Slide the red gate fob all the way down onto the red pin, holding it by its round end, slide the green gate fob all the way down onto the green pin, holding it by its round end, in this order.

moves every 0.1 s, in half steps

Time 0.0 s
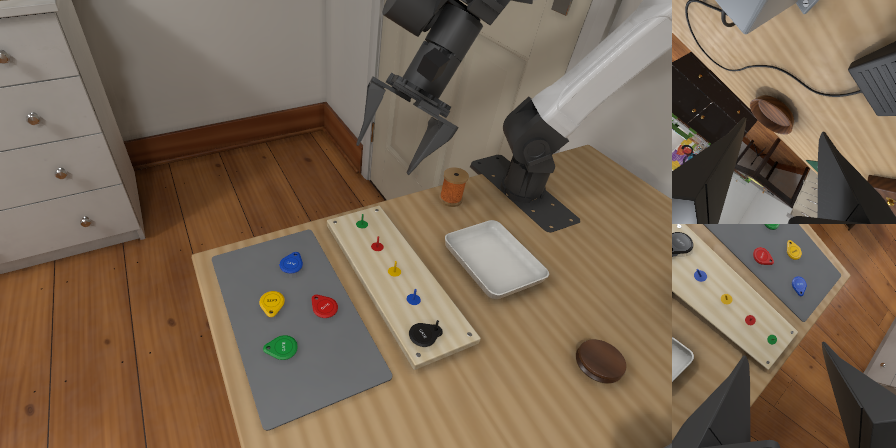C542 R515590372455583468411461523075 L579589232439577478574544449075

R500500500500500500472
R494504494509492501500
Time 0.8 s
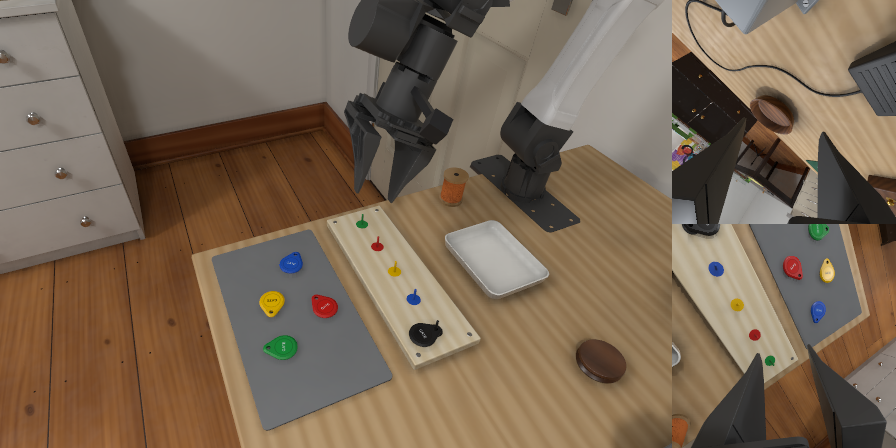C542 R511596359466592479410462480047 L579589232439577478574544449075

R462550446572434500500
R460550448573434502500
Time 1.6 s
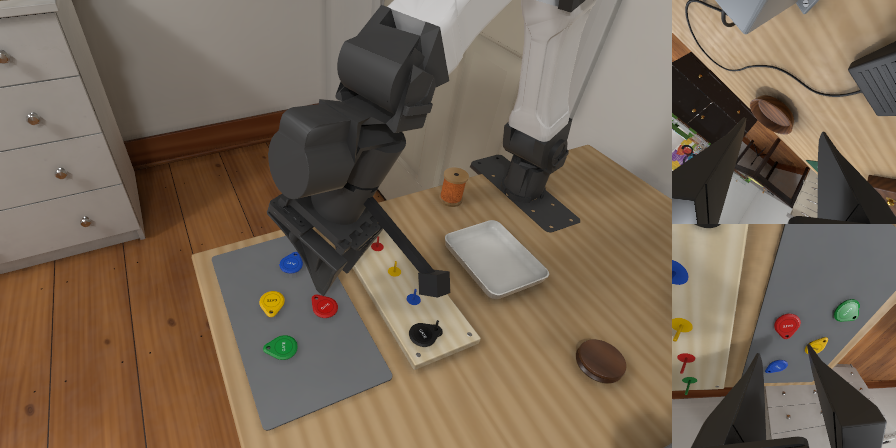C542 R498609336466593514446492417047 L579589232439577478574544449075

R485526486538464499500
R490518495525478499500
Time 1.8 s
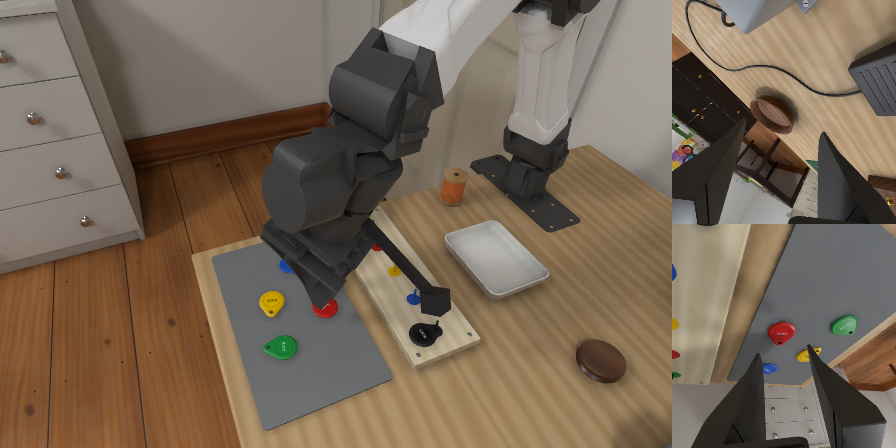C542 R497611334464591518453499412047 L579589232439577478574544449075

R494510500
hold
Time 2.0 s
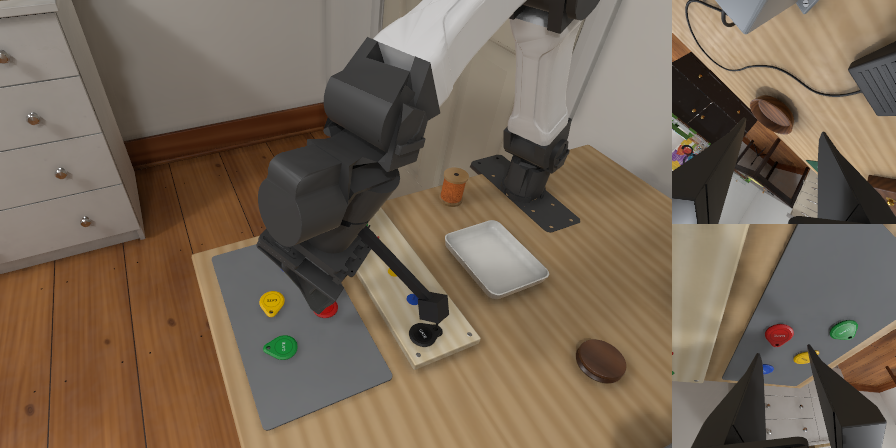C542 R496612334464591520455502411047 L579589232439577478574544449075

R498502507506496500500
hold
hold
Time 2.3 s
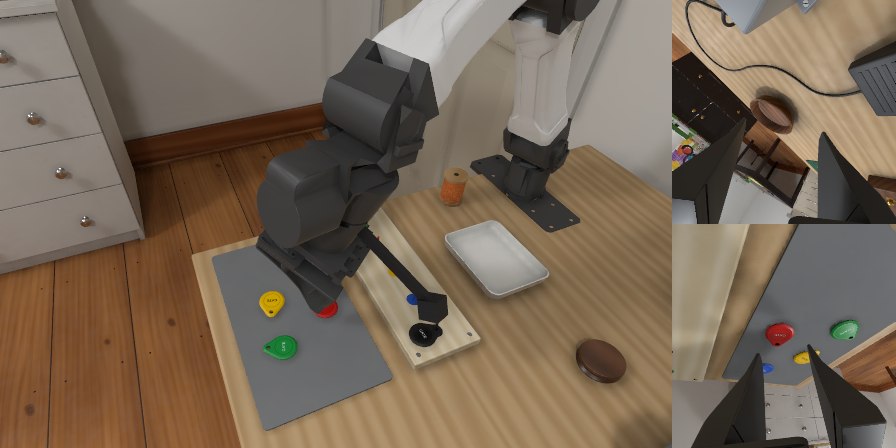C542 R496612334463591521456503410047 L579589232439577478574544449075

R492510503500498500500
R488520502498498501500
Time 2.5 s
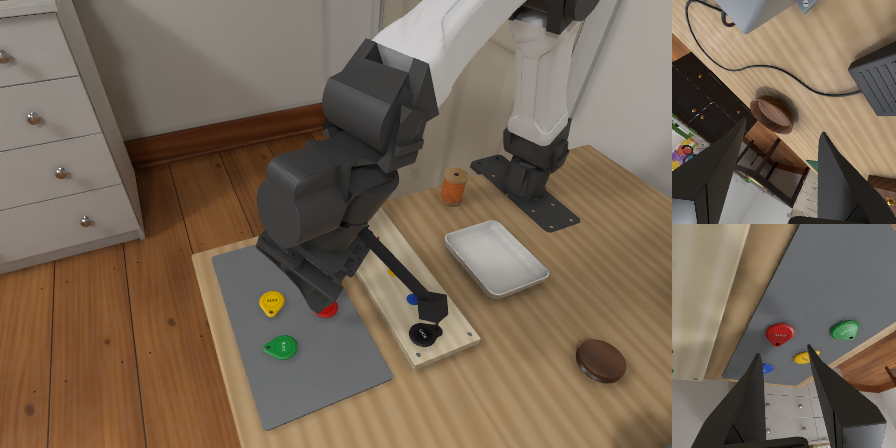C542 R496612335464591521456503410047 L579589232439577478574544449075

R487530500496498499500
R491534499
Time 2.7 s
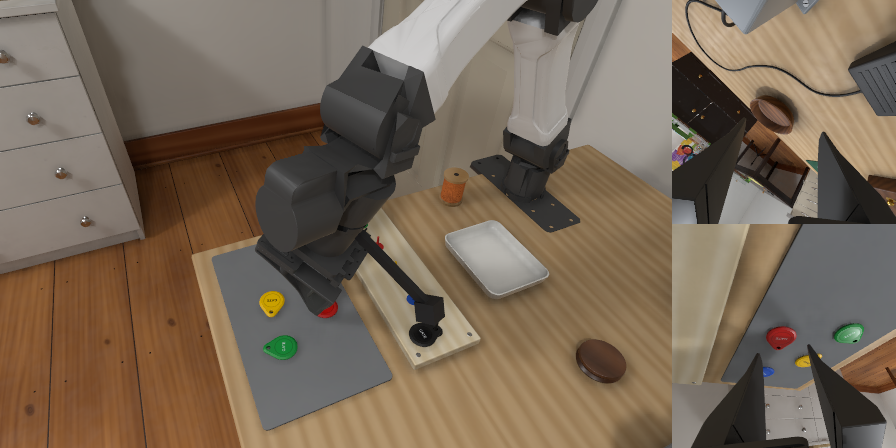C542 R496614335464591521456503410047 L579589232439577478574544449075

R492530496496498499500
R496526495497498499500
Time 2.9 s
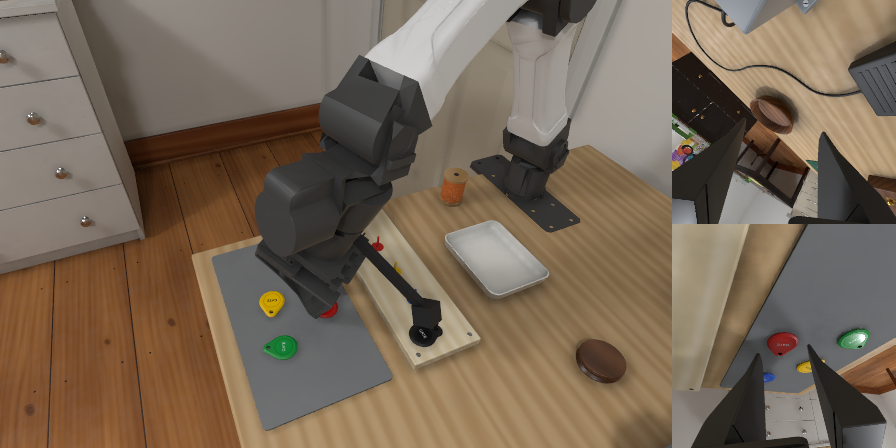C542 R495616336464591520456503410047 L579589232439577478574544449075

R498520494
R501516496
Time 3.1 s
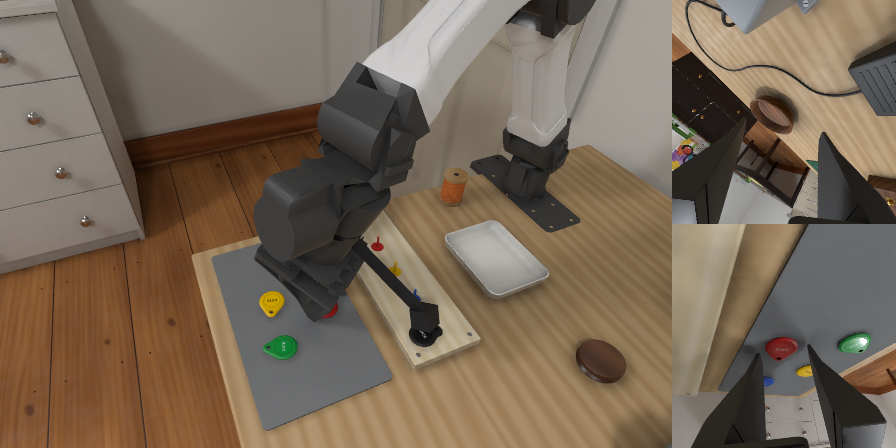C542 R495617335464591520456503410047 L579589232439577478574544449075

hold
hold
hold
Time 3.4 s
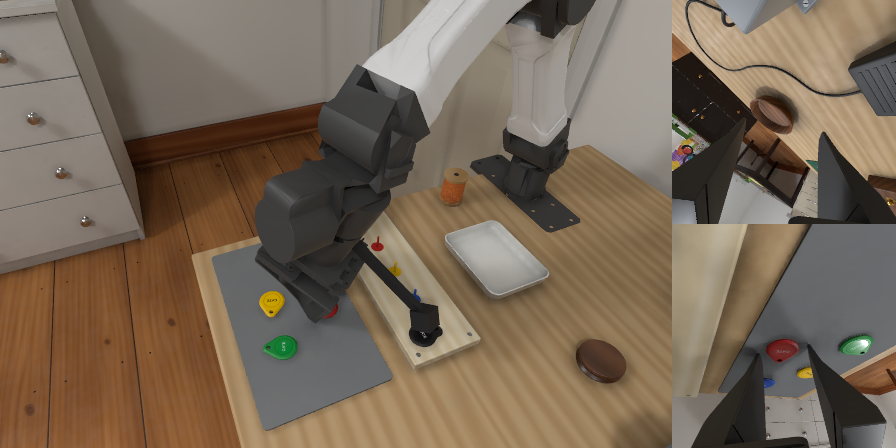C542 R495618335464591520456503410047 L579589232439577478574544449075

R499506496499498498497
hold
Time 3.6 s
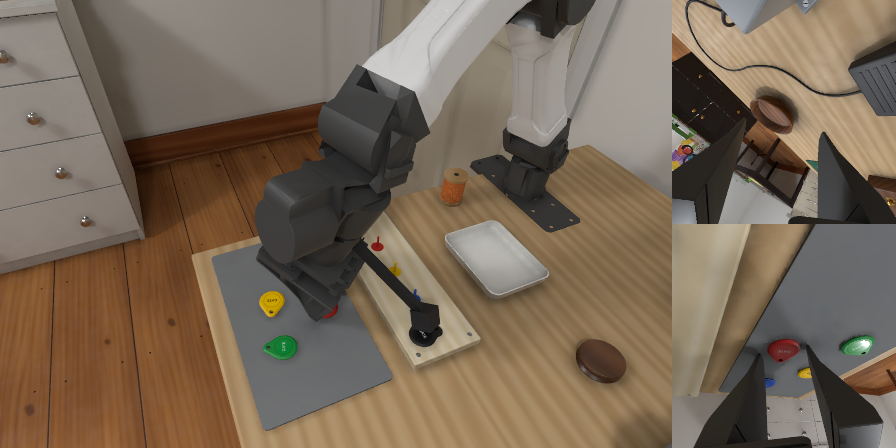C542 R496618336464591521456503410044 L579589232439577478574544449075

R498506494497498499497
hold
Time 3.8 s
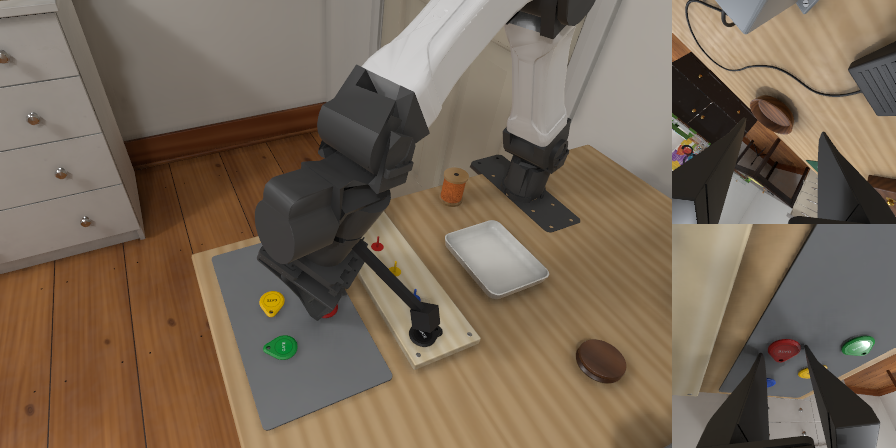C542 R496618336465591521456504410041 L579589232439577478574544449075

R498506494498500501497
hold
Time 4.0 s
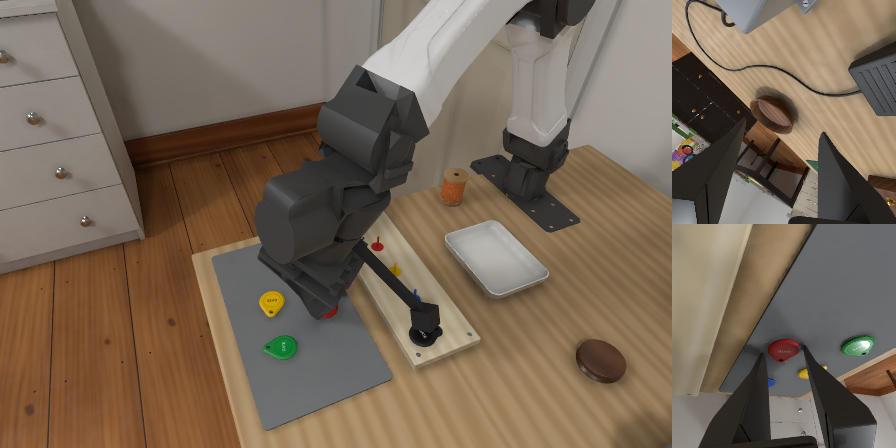C542 R496618336465591521456504410039 L579589232439577478574544449075

R498506494498500501497
hold
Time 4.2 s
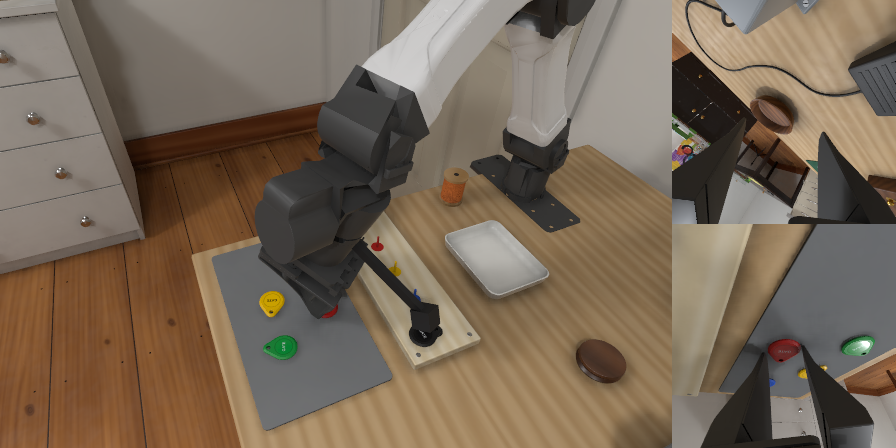C542 R496618336465591521456504410036 L579589232439577478574544449075

R498506494498500501497
hold
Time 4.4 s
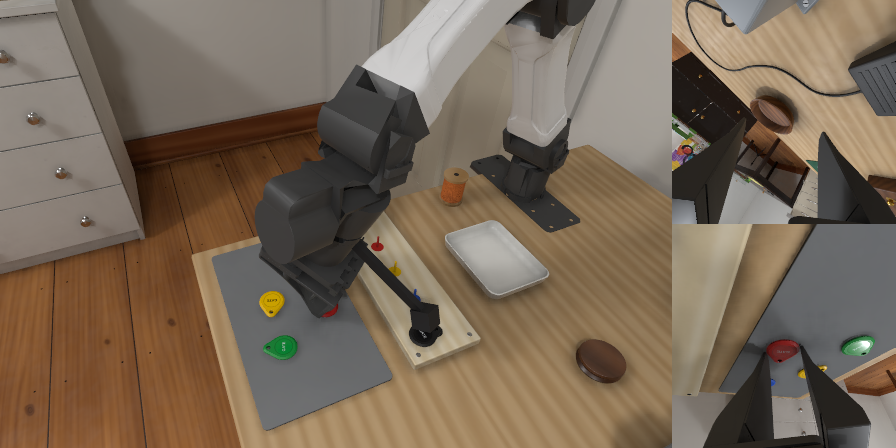C542 R496618336464591521456504410033 L579589232439577478574544449075

R499506496497500499497
hold
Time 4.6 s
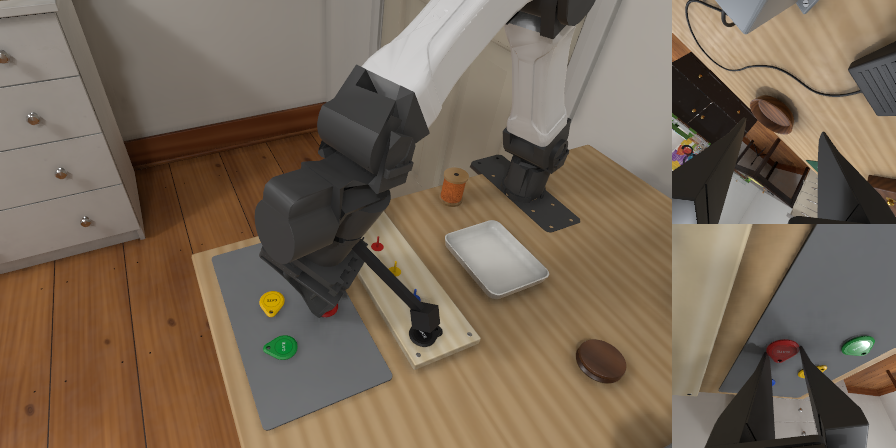C542 R496618336464591521456504410031 L579589232439577478574544449075

R499506496497500499497
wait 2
R505490502499496496490
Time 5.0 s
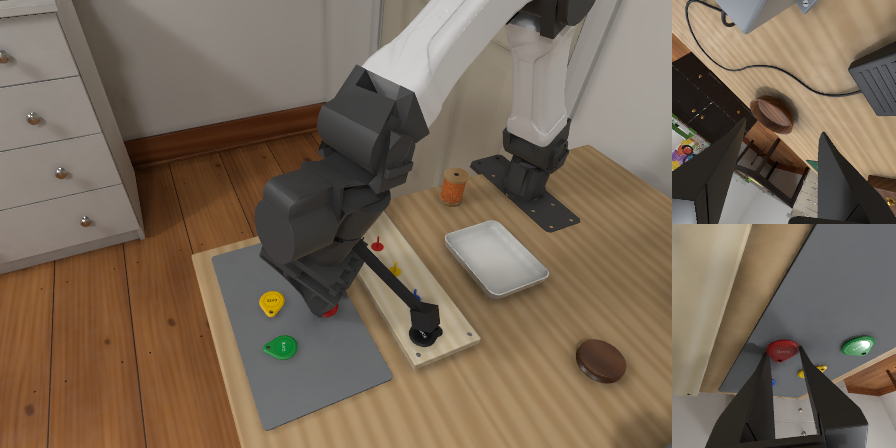C542 R496618336465591521456504410031 L579589232439577478574544449075

R512474509502492495490
R515452512500482494490
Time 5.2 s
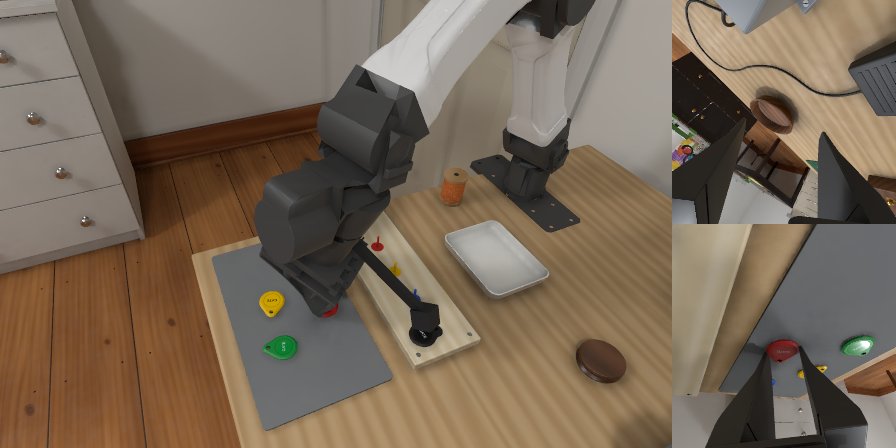C542 R496617336465591521456503410031 L579589232439577478574544449075

R517434511499470496500
R520432514496458499500
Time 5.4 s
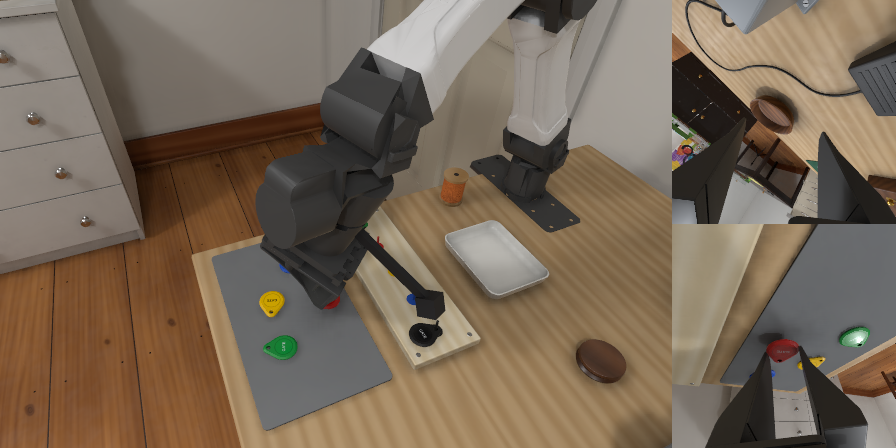C542 R496613337464591519460503408031 L579589232439577478574544449075

R526444518494448500500
R536462530496440499500
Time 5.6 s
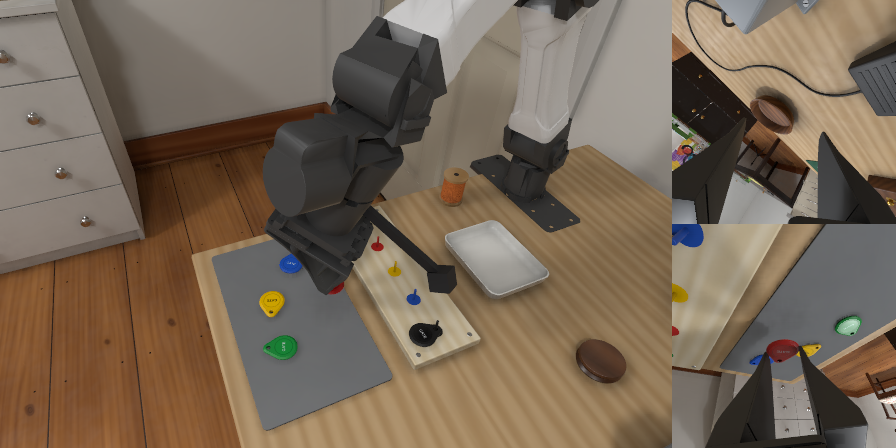C542 R498608338462591514469502405031 L579589232439577478574544449075

R541478538496434501500
R545488541497432503500
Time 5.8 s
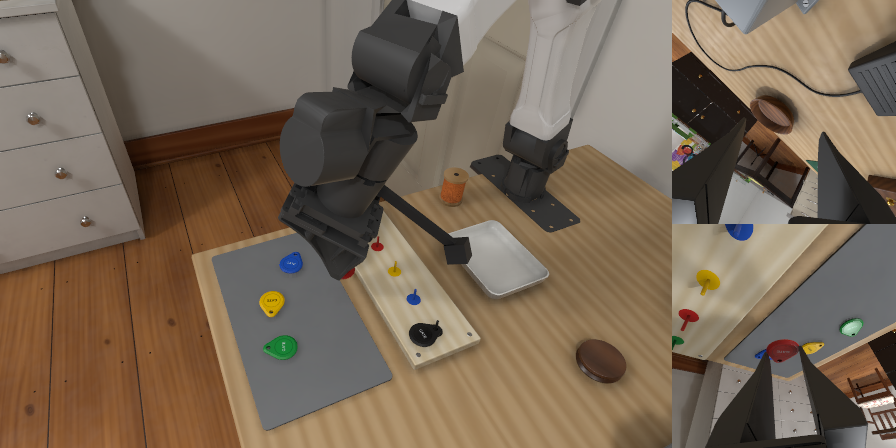C542 R501606342461592509481501402031 L579589232439577478574544449075

R546494545497430503500
R545496543497430503500
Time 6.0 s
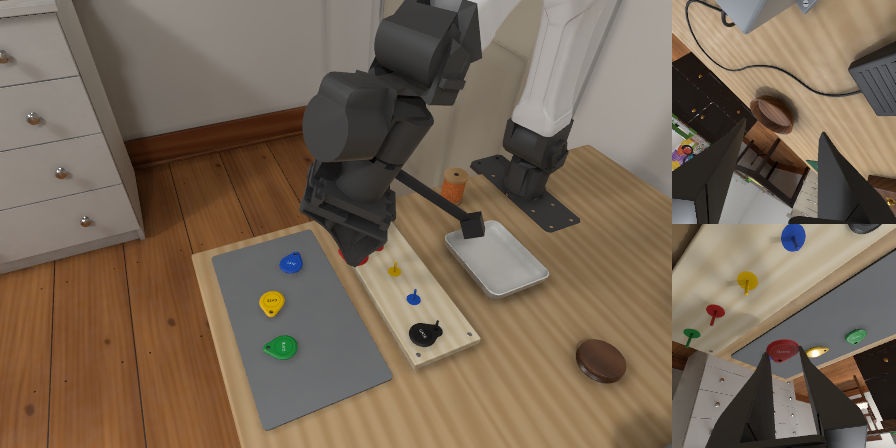C542 R506605346460592503495501400031 L579589232439577478574544449075

R546498541497428503500
R546500541497428503500
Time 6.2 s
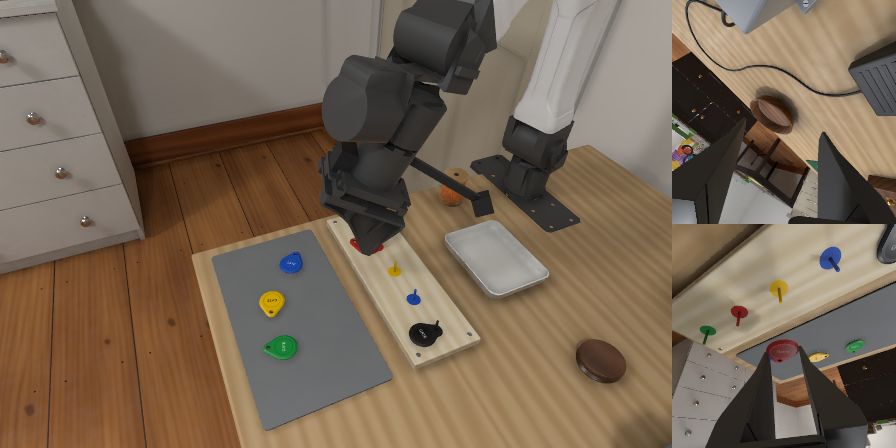C542 R510605351460592497510501401031 L579589232439577478574544449075

R543502538497430503500
R534506535497440503500
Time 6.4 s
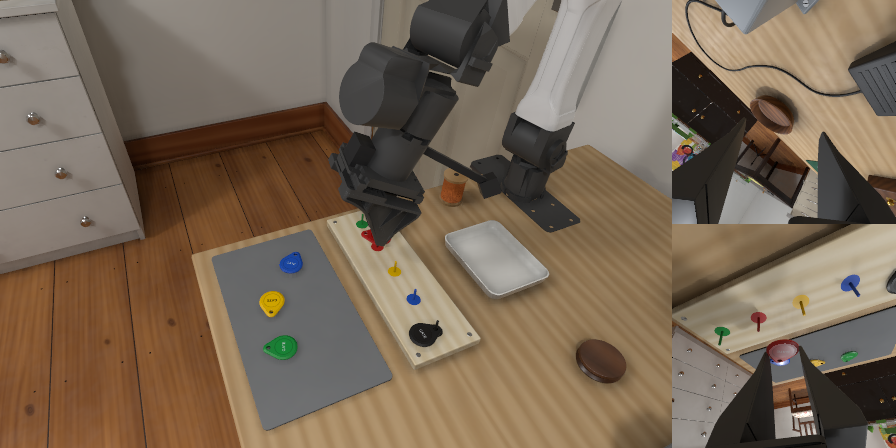C542 R514606354461592491525501403031 L579589232439577478574544449075

R525510527499452504500
R515512518499466503500
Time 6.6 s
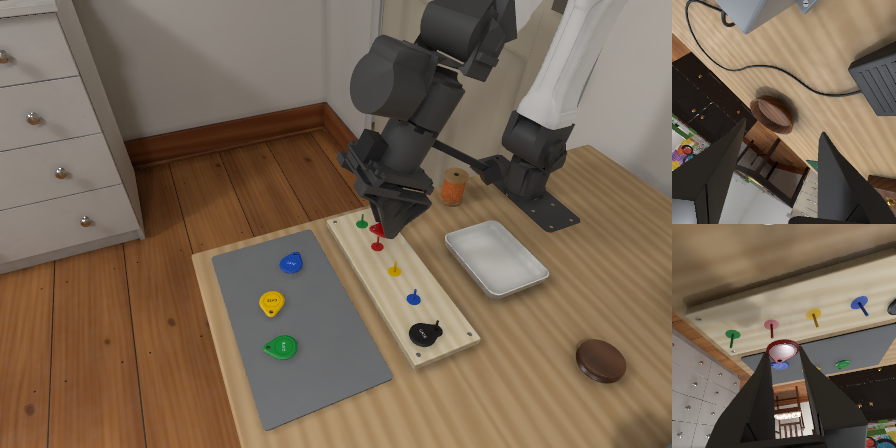C542 R516606358462592486536501407031 L579589232439577478574544449075

R510514509
R503510503
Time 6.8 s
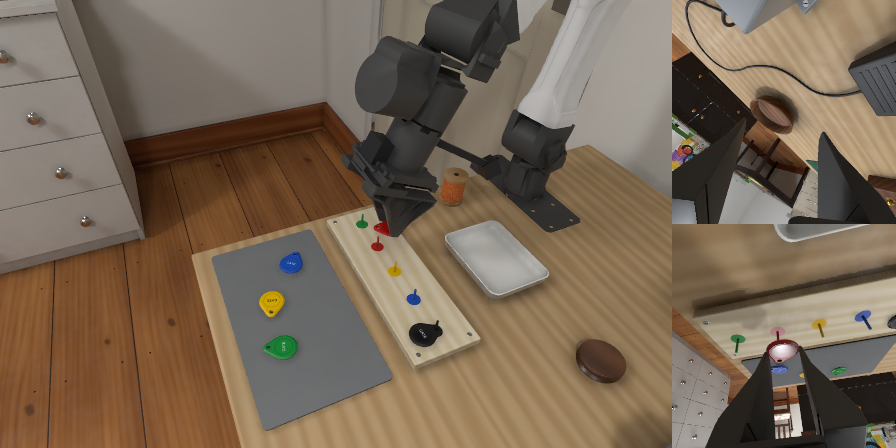C542 R517608359463592485541501409031 L579589232439577478574544449075

R500506500499492503500
hold
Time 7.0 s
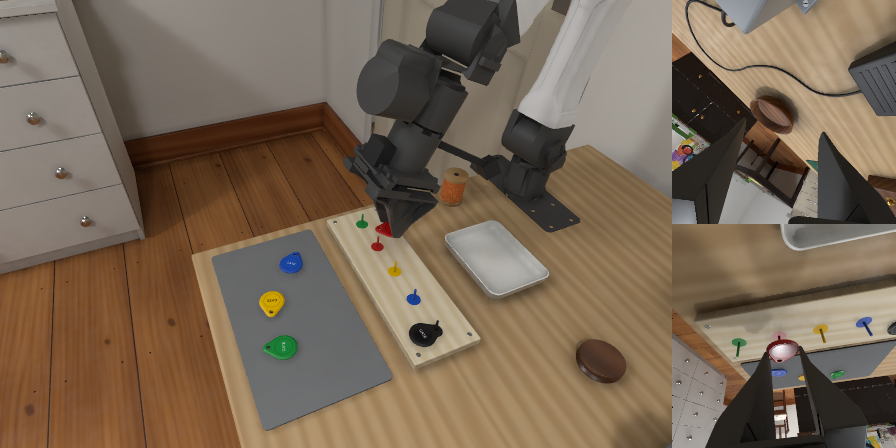C542 R518608360463592484543501410031 L579589232439577478574544449075

hold
R494506494498500501500
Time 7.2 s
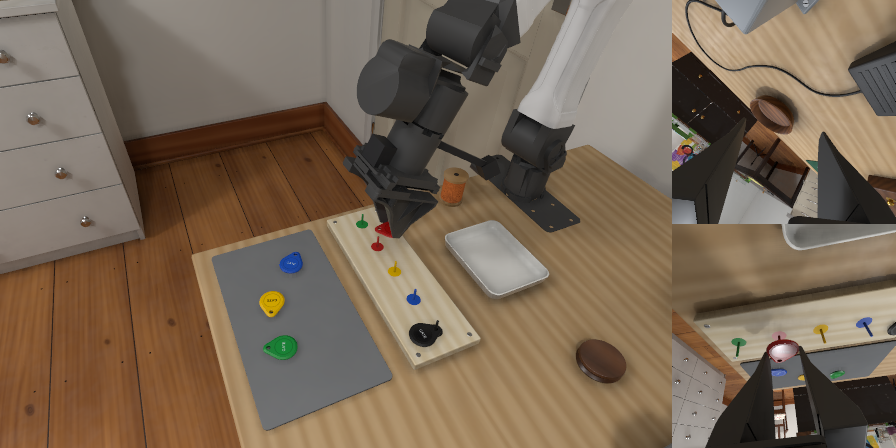C542 R518608360463592484543502410031 L579589232439577478574544449075

R493512492
R495514491500502500500
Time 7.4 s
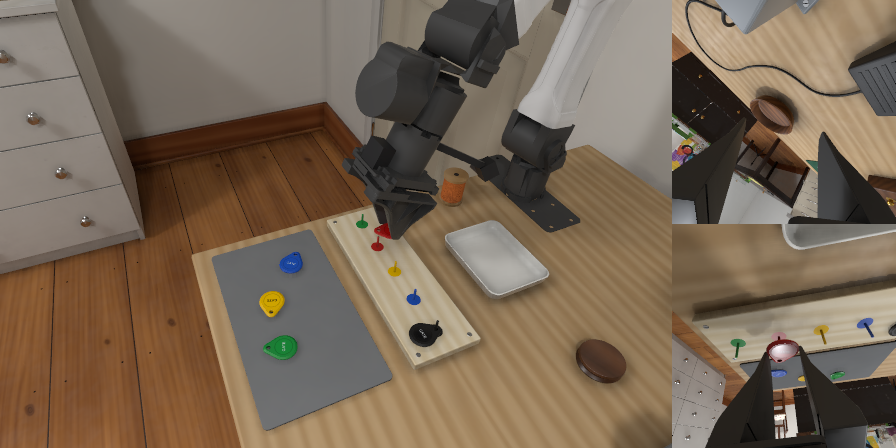C542 R518609359464592484544502410031 L579589232439577478574544449075

R495512493
hold
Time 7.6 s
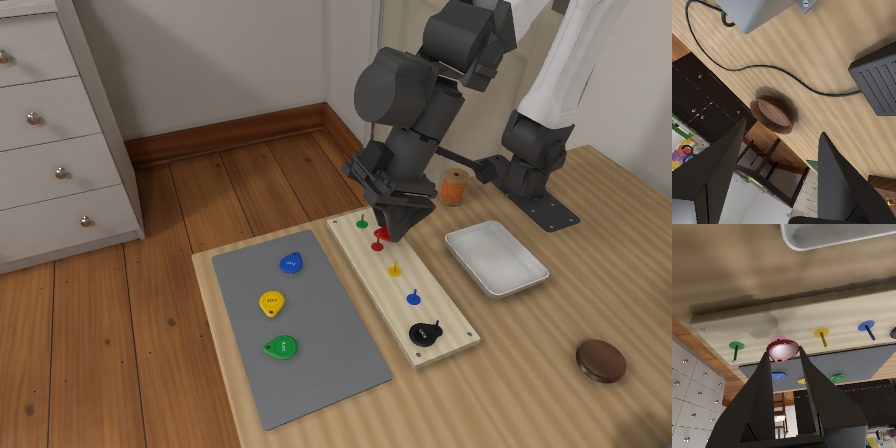C542 R518610359464592484544502410031 L579589232439577478574544449075

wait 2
R501500502500502500500
R506500504500500500500
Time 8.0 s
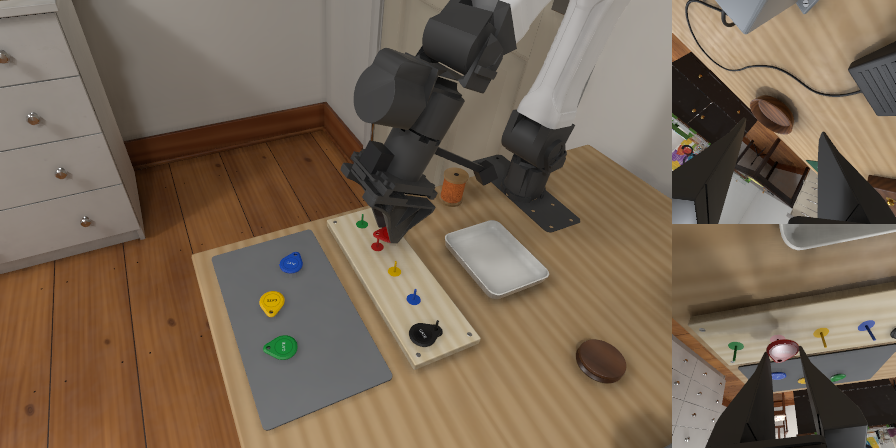C542 R518610359464592484544502410031 L579589232439577478574544449075

R503500503
R501502502
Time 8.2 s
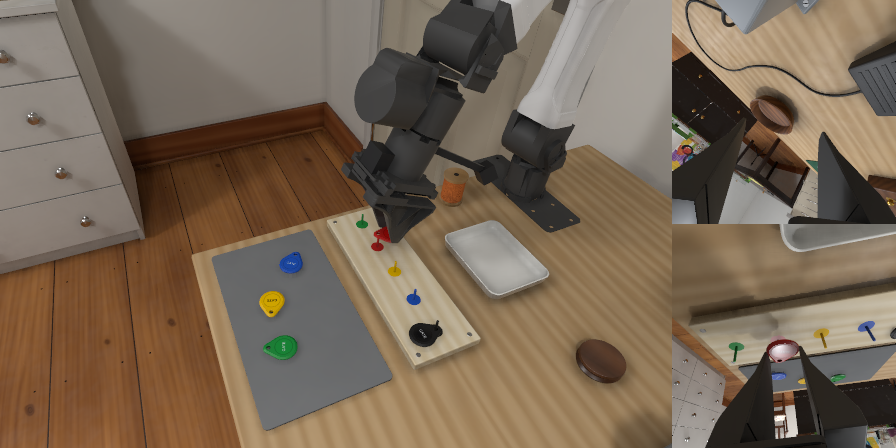C542 R518610359464592484544502410031 L579589232439577478574544449075

R497504499501500502500
R497506499
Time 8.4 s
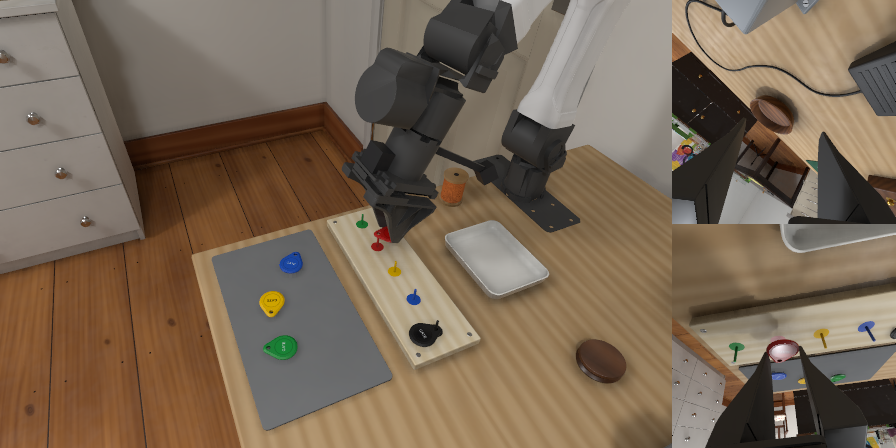C542 R518610359464592484544502410031 L579589232439577478574544449075

R498510501
R496510501
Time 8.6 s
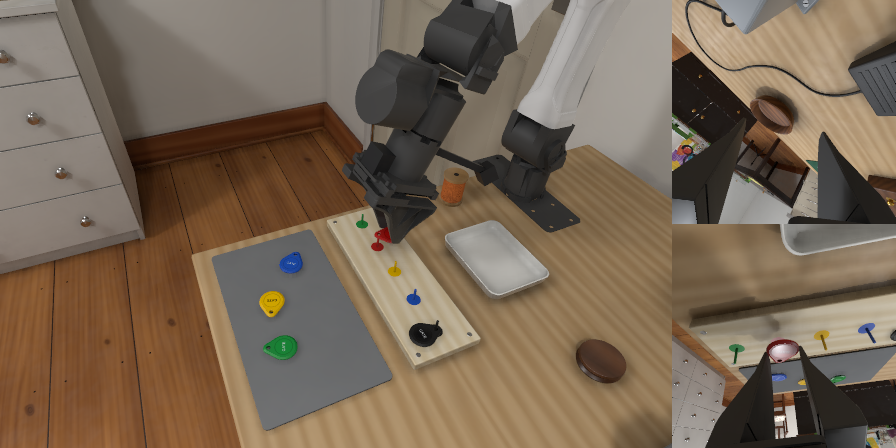C542 R518611359464592484544502410031 L579589232439577478574544449075

R496508501500500500500
hold
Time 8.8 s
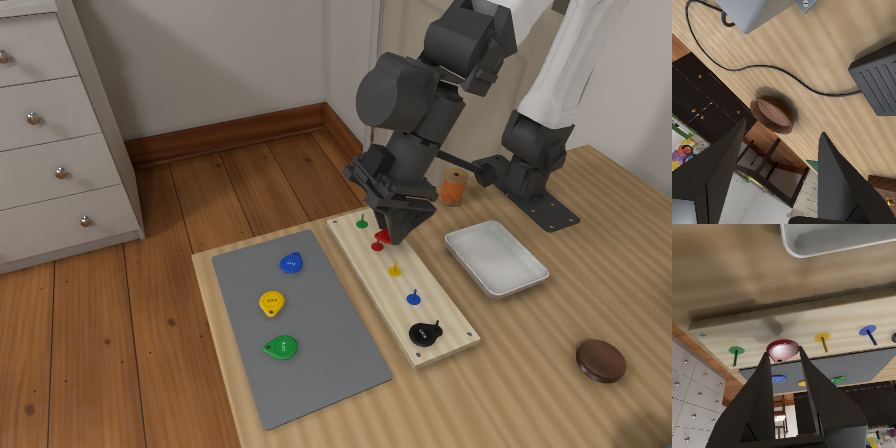C542 R518612359464592484544502410031 L579589232439577478574544449075

R496502499500500500500
hold
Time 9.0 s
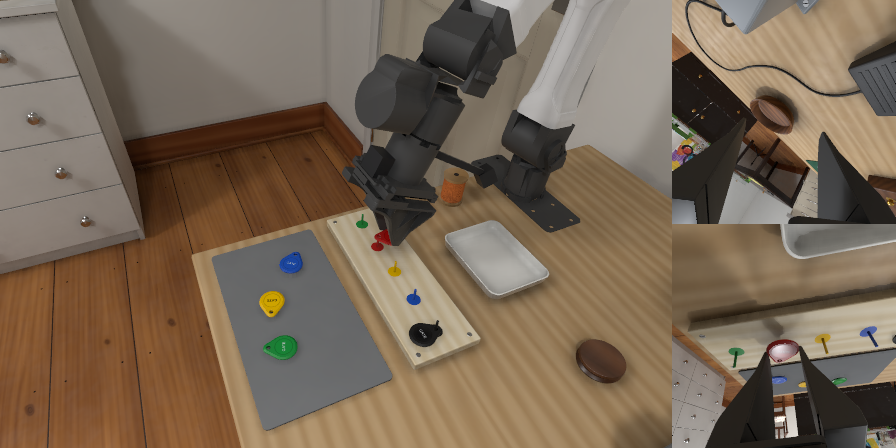C542 R518612359464592484543502410031 L579589232439577478574544449075

hold
R494504496499500503500
R492510494
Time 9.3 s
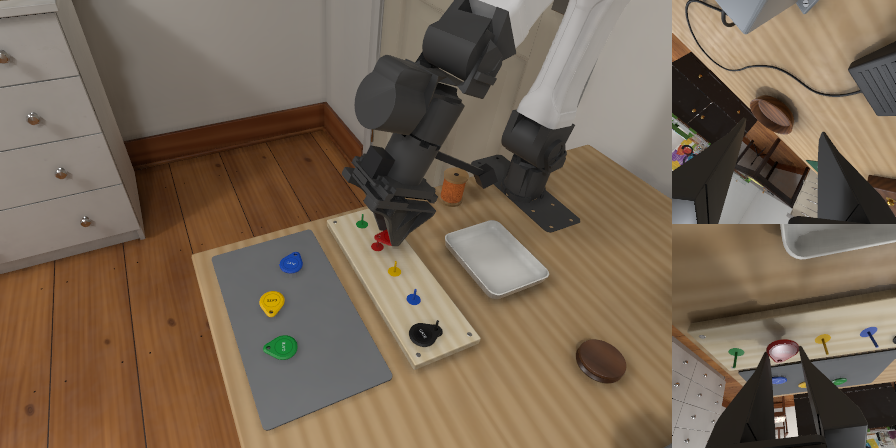C542 R518612359464592484543502410031 L579589232439577478574544449075

R492518494
R495522498
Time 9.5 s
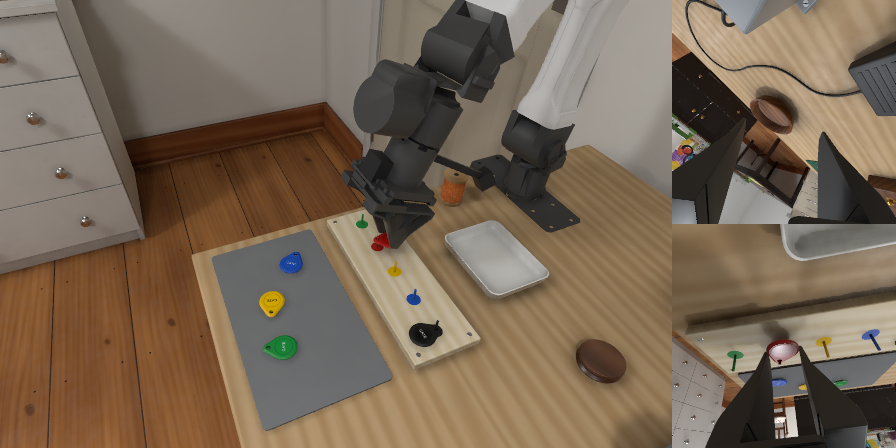C542 R518614359464592484544502410031 L579589232439577478574544449075

R497520499
R497516499499500503500
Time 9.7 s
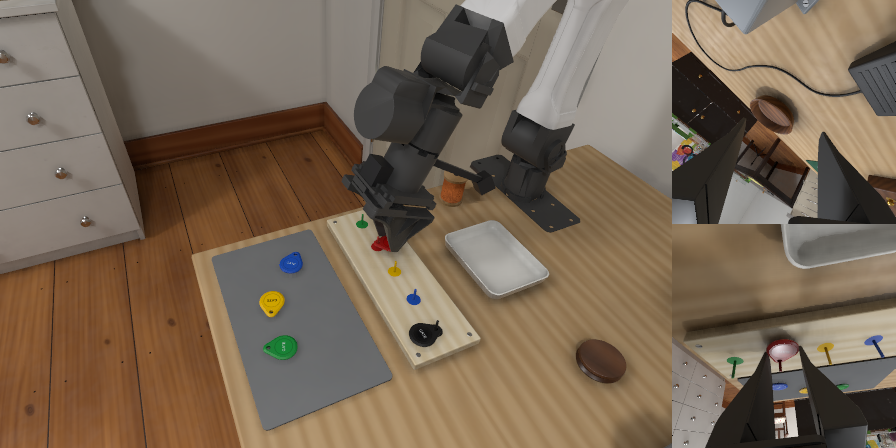C542 R518615359464592484544502410031 L579589232439577478574544449075

R497510499
hold
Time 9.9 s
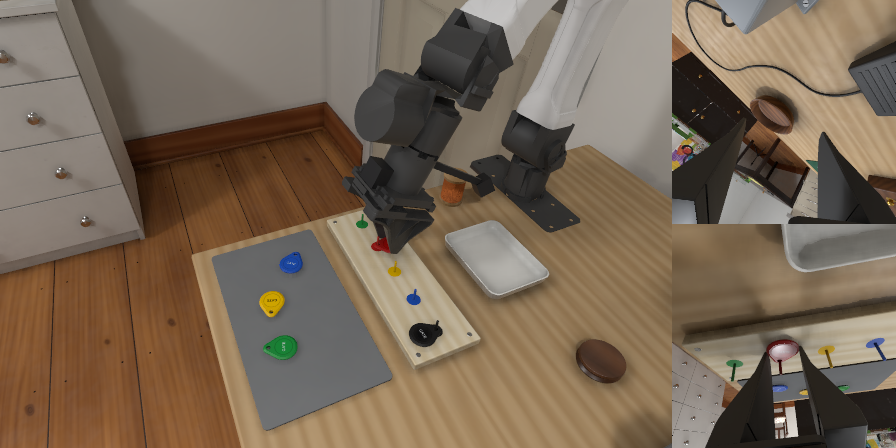C542 R518616359464592484544502410031 L579589232439577478574544449075

hold
hold
R500500500500500500500
hold
hold
hold
R500500500500500500510
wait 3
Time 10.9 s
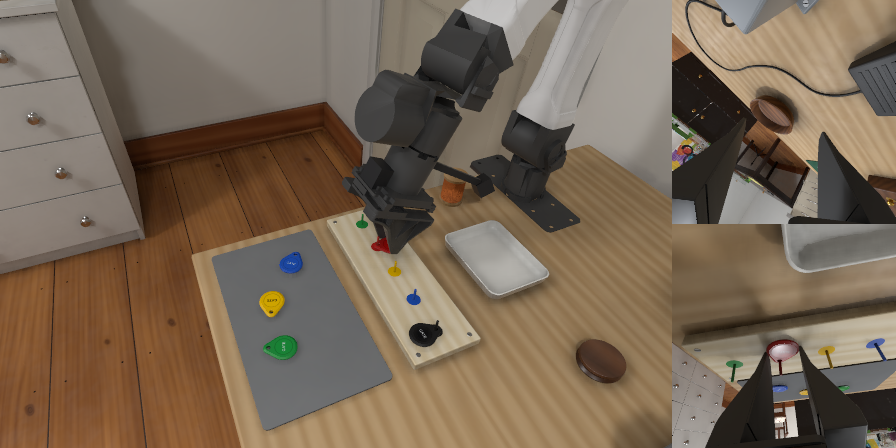C542 R518616359464592484544502410031 L579589232439577478574544449075

hold
hold
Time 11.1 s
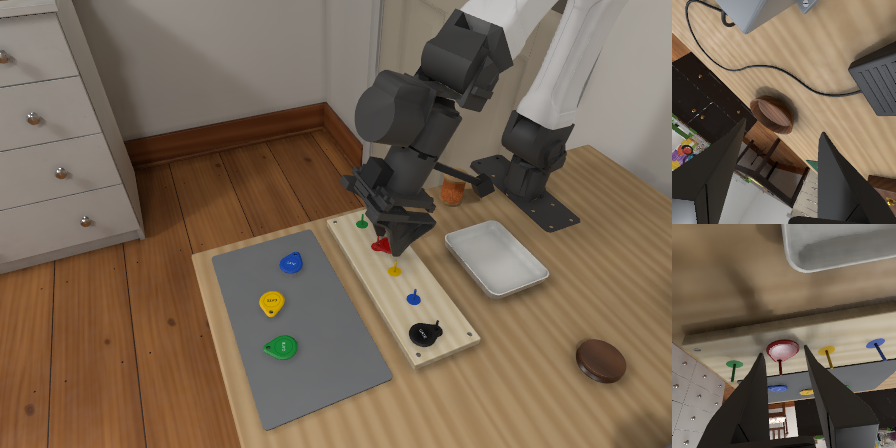C542 R518616359464592484544502410041 L579589232439577478574544449075

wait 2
R505472502501502497500
R504448501503504497506
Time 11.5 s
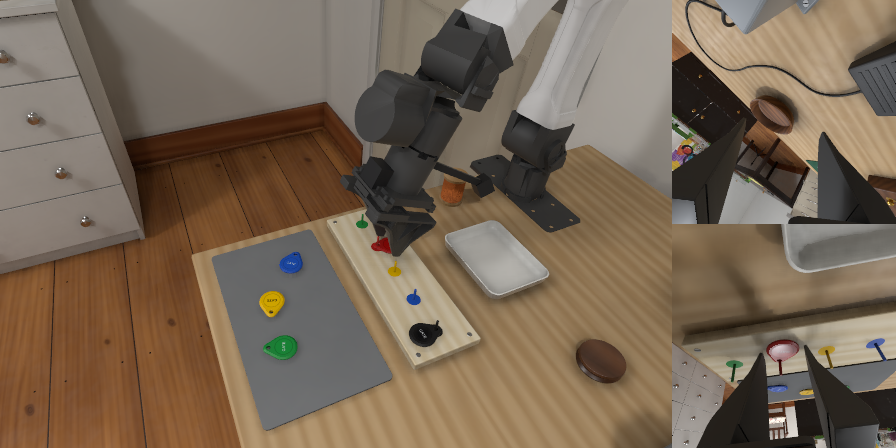C542 R518615359464592484544502410041 L579589232439577478574544449075

R482432479504508499500
R459440455506514498500
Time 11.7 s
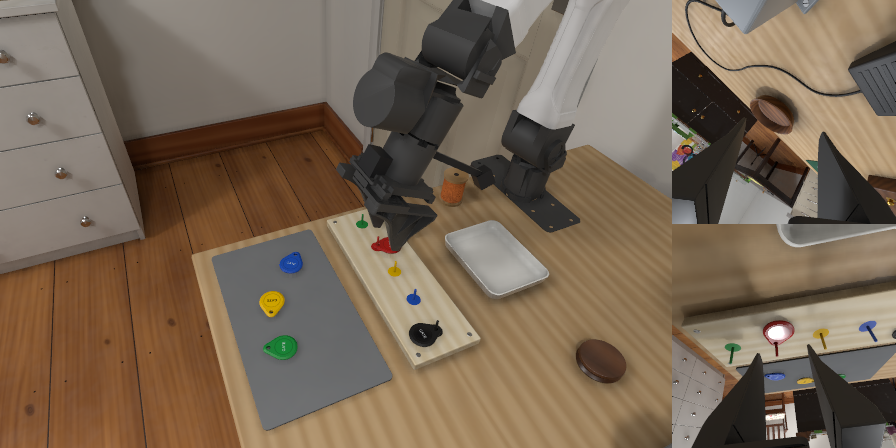C542 R516610357462591483544501410047 L579589232439577478574544449075

R440466434508518497500
R427488420506522498500
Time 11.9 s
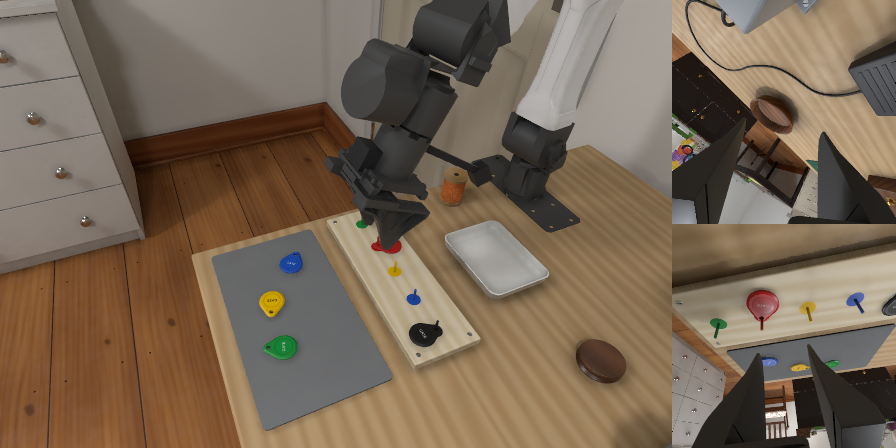C542 R512605352462591485542502409047 L579589232439577478574544449075

R420502414506524498500
R415508409504524499500
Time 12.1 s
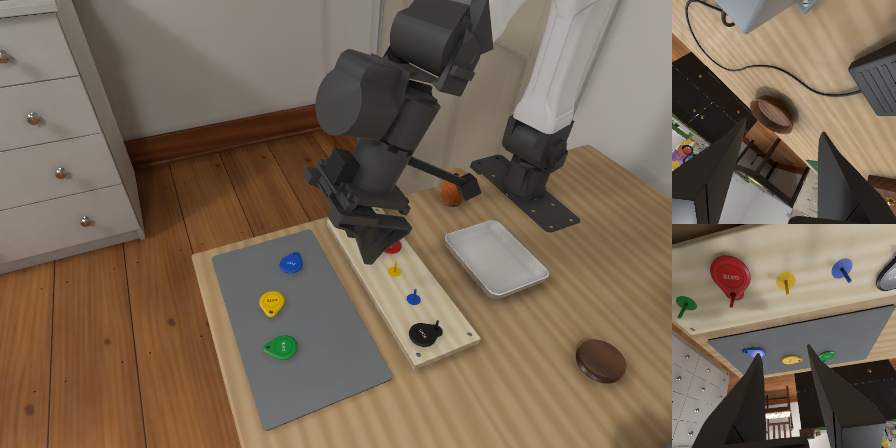C542 R505605345462591487538503408047 L579589232439577478574544449075

R409510405502524499500
R408512403501524502500
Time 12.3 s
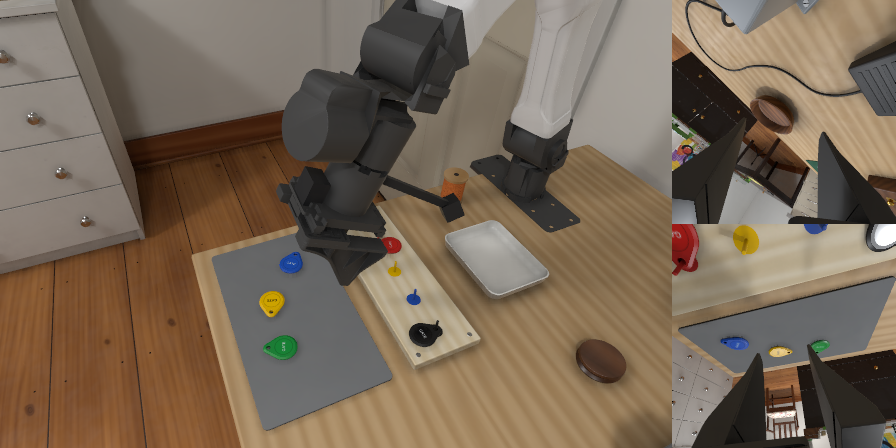C542 R498605336461591488534503406047 L579589232439577478574544449075

R420524414501522502500
R437534429501520502500
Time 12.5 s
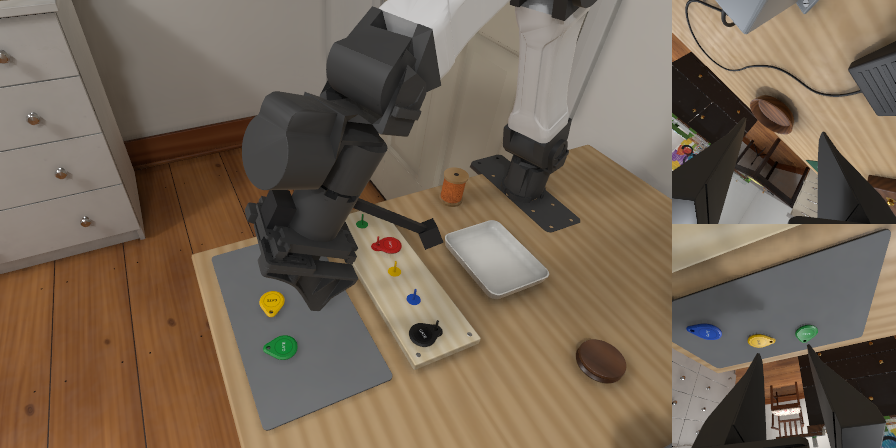C542 R490606328459591489530502405047 L579589232439577478574544449075

R455538450
R468534465501512502500
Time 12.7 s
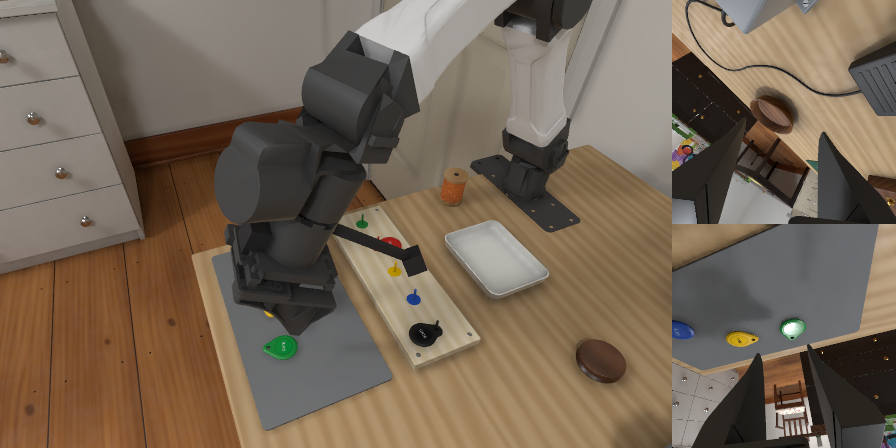C542 R486609323458590490527502404047 L579589232439577478574544449075

R480522480
R490514489
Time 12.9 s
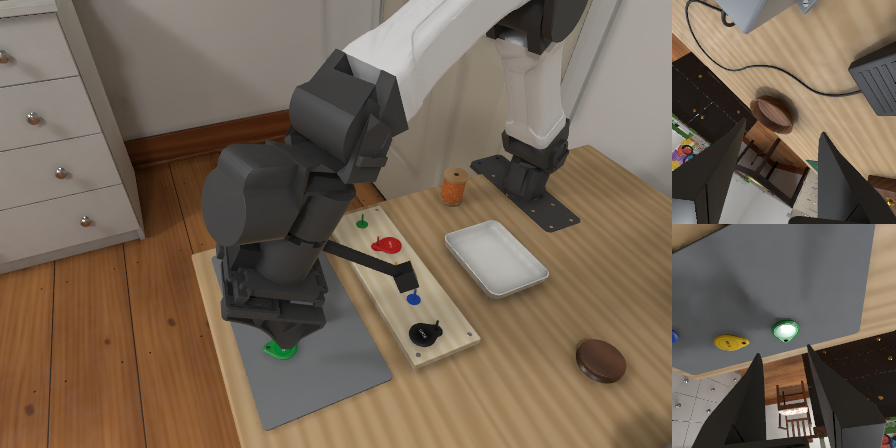C542 R485611321458591491525502403047 L579589232439577478574544449075

hold
hold
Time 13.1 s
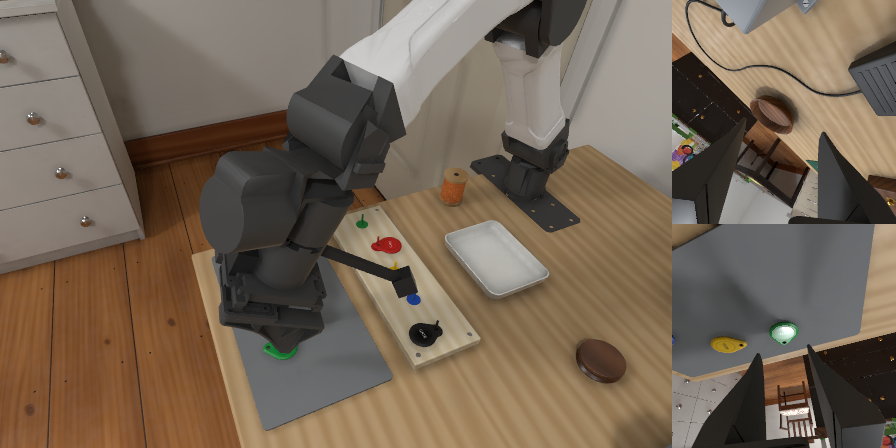C542 R484612320458590491525502403047 L579589232439577478574544449075

hold
R492512494499502503500
R488522491497502503500
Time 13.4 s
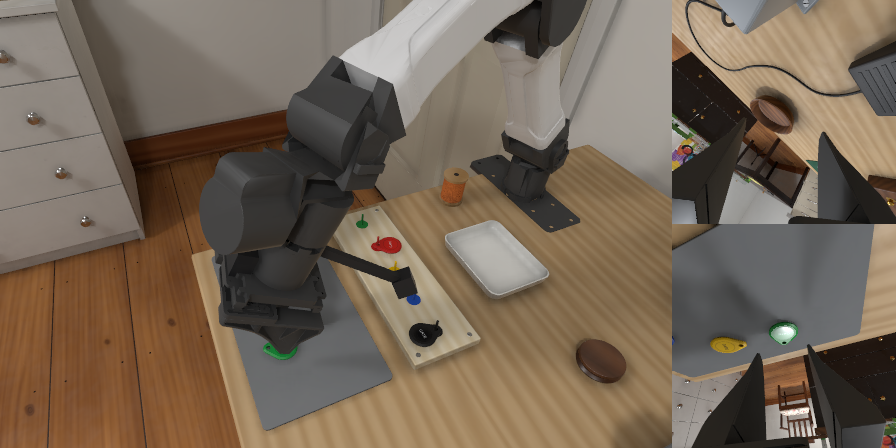C542 R484612320458590492524502403047 L579589232439577478574544449075

R488532490
R488534491
